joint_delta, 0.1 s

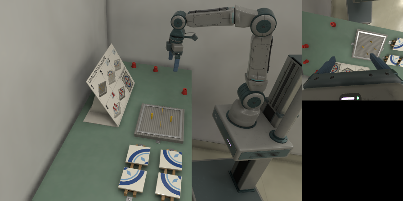R joints 10 5 -13 99 1 76 -23, 452 -157 301, 0 0 -100, 0 100 0, 110. Torso joints 499. Base. Camera 760 901 915, -15 -77 -62, -99 14 7

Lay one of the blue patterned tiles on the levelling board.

R500497500502499500500500 B541502550
